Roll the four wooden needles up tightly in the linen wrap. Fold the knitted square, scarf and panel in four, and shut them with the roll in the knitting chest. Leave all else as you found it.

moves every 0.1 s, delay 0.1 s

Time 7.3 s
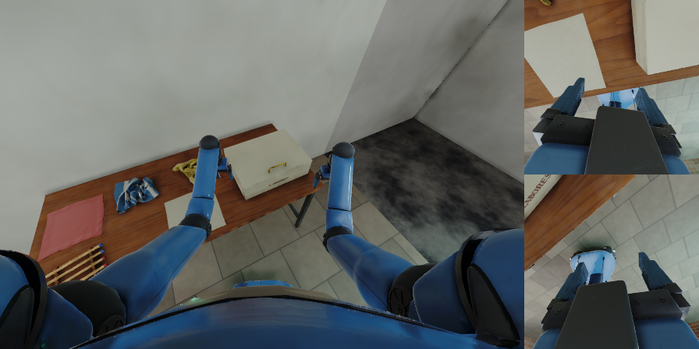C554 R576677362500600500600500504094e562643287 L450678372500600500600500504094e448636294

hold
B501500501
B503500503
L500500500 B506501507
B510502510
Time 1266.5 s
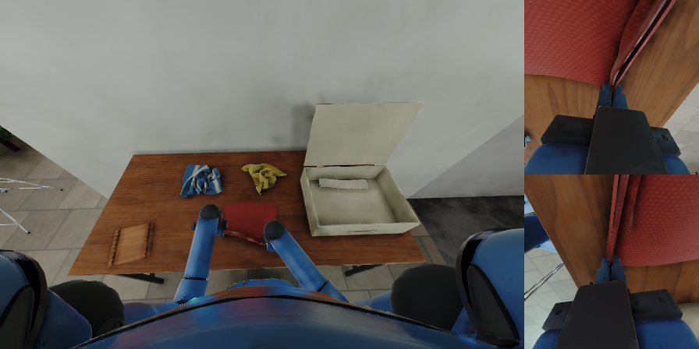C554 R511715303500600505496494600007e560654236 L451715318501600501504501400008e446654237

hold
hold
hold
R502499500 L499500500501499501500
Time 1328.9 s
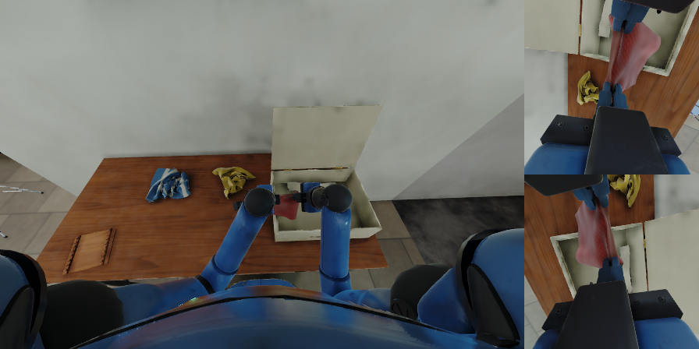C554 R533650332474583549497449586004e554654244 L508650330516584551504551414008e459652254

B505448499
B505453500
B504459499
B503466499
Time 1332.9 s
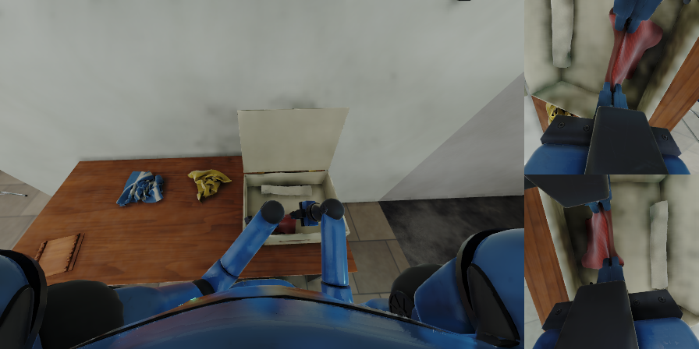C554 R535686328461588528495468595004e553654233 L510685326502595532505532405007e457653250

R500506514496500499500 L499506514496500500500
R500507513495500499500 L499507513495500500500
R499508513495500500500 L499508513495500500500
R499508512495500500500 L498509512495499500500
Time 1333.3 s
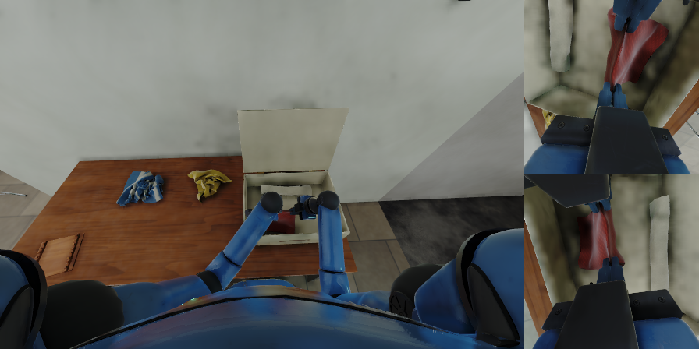C554 R535689334461590522495474596004e554654242 L510689332502597526505526403007e460652256

R500509511495500500500 L499509512495499500500
R500510511494500500500 L499510511494500500500
R500510511494500499500 L499510511494500500500
R500510511494500499500 L499510511494500500500
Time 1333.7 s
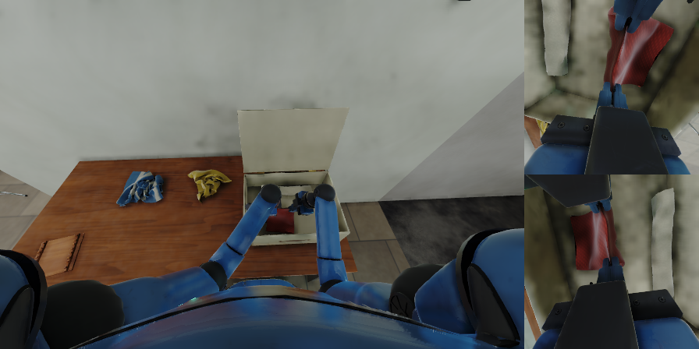C554 R535694340462591514495483598004e554654253 L509694338502599517505517402007e463649264

R500510510494500500500 L499511510494500500500
R500511510495500500500 L499511510495500499500
R500511510495500499500 L499511510495500499500
R500511510494500499500 L499511510494500500500
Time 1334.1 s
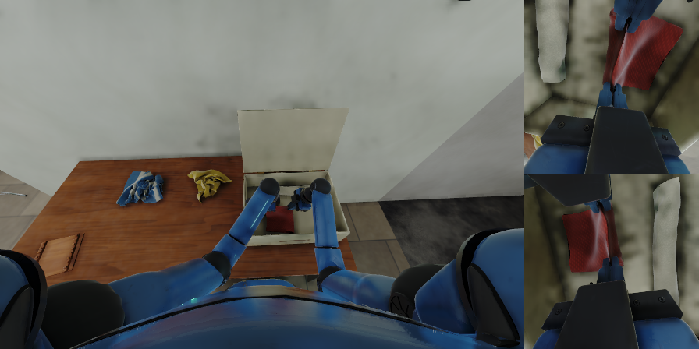C554 R535699344462592506495491599004e555653261 L509699343503600509505508400007e465647270

R500510510494500500500 L499511510494500500500
R500510511494500500500 L499511510494500500500
R500511511494500499500 L499511511494500500500
R500511510494500499500 L499510511494500500500
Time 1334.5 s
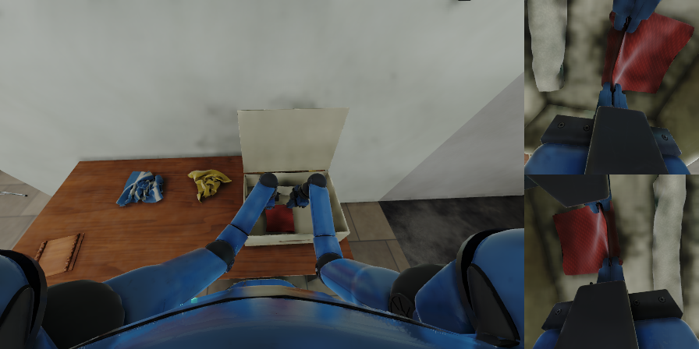C554 R534704349462593497495501600004e555650271 L509704348503600499505499400007e468643278

R500510510494500500500 L500510510494500500500
R499509511494500500500 L500510511494500500500
R499509511494500499500 L500509511494500500500
R499509510495500499500 L500508511495499500500
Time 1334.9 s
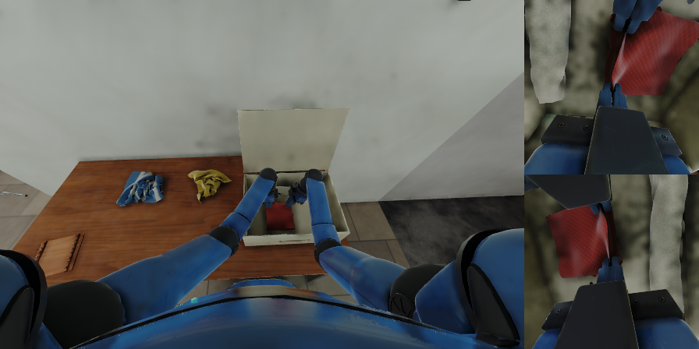C554 R534709354463592489495510599004e555647281 L509709353504599490505490401007e471636288

R500508509496500500500 L499508509496499500500
R500506508 L499506507
R500504505499500500500 L500503505499500500500
R500502502 L500502503
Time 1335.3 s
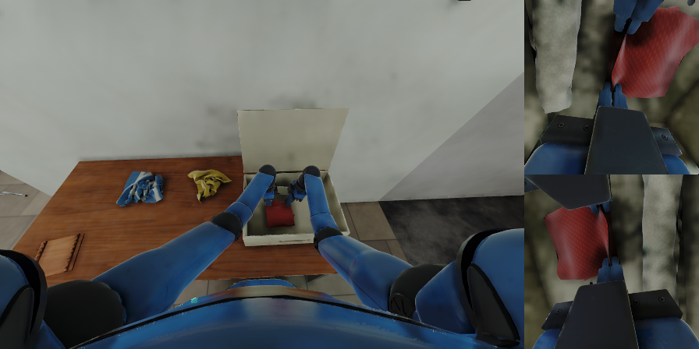C554 R534711357463592485495514599004e555643287 L509711356504599486505486401007e473630295

R500501501
L500500500
L499500500500500500500
hold
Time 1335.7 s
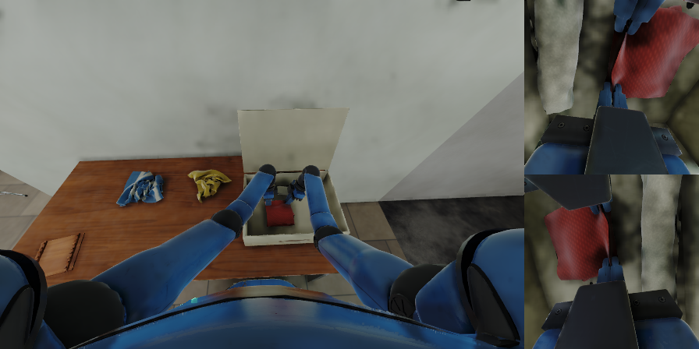C554 R534711358463592485495514599004e555643288 L509711356504599486505486401007e473630295

hold
R501498497501500499500 L501497498501500500500
R502494495503500499500 L502494495503500500500
R502490492504500500500 L502490491504500500500
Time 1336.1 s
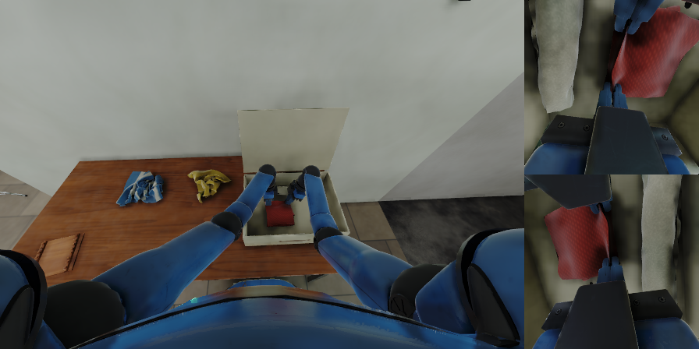C554 R534711357463592486495513599004e555644286 L509710356504599488505488401007e473631294

R503485488505500501500 L502486489505500501500
R503482486507500501500 L503483487506500501500
R504482485507500500500 L504481486507500500500
R506482485507500500500 L505482485508500500500
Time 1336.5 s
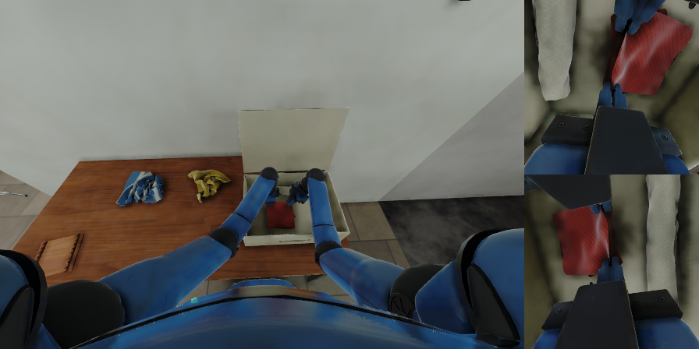C554 R535704352463593495495503600004e555648277 L510704351504600496505496400007e471639284

R507482486508500500500 L506482486508500500500
R508483486509500499500 L507483486509500499500
R509483486509500499500 L508483485509500499500
R509483485509500499500 L509483484509501499500
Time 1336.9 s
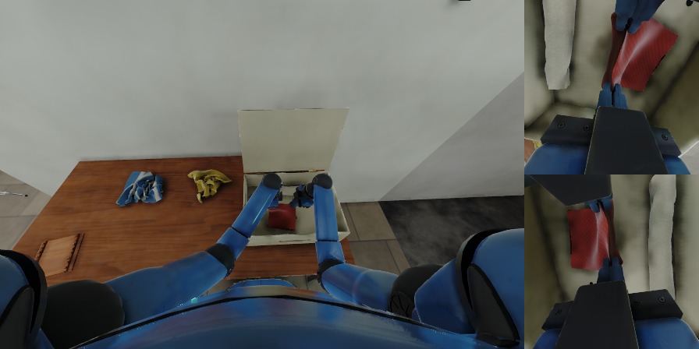C554 R539695345464593508495489599004e555653261 L514695343505599511505510401007e467646271

R509483485509500498500 L509483485509501499500
R509483485509500498500 L508484486509500499500
R509484486508500499500 L508484486508500499500
R511486485507500499500 L510486484507500499500
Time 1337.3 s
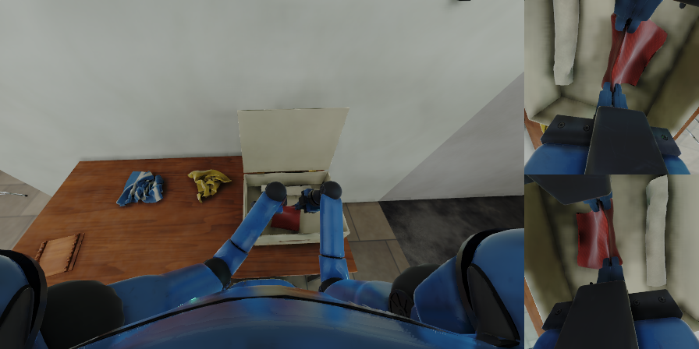C554 R542689339465592519495478597004e555654252 L517689338507597522505522403007e466649264

R512487484507501498500 L512487483507500499500
R513489482506501498500 L513489483506501498500
R514491482505501498500 L513490483505501498500
R513492484504500498500 L512492483504501498500
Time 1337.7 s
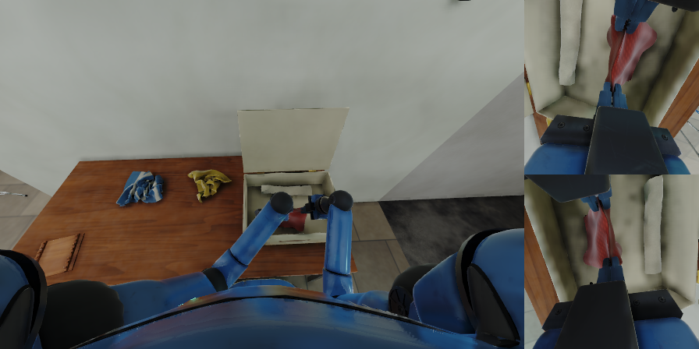C554 R549683331468590529495468595004e553654239 L523683330510594532505532405007e464651256

R511493486503500498500 L511493485503501498500
R509494489503501498500 L508495489503500499500
R506496492 L506497493
R503501496 L503500497
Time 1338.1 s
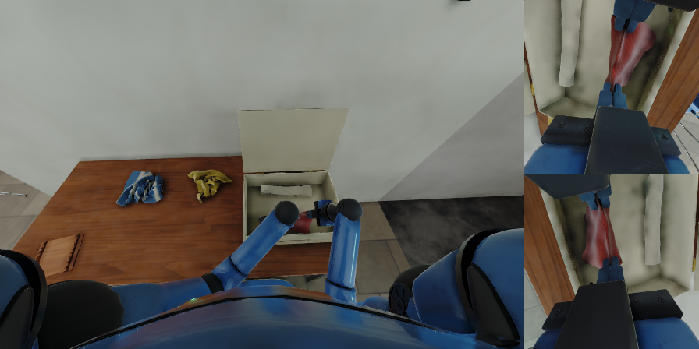C554 R552681326470590532495465593004e552654234 L527681325512593536505535407007e463652254

R501505500 L500504500
R499509502499500500500 L498509502499500500500
R498511503498500500500 L498511503498500500500
R496511505497500500500 L496511505497500500500
